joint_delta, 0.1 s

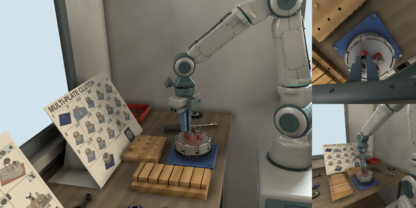R joints 26 6 39 123 -4 53 48, 422 66 930, -1 0 -100, -55 -84 0, 9. Torso joints 412. Base. Camera 230 1056 1402, 27 -90 -35, -96 -27 -6

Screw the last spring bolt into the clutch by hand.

R467502466498502502790491 B500500500
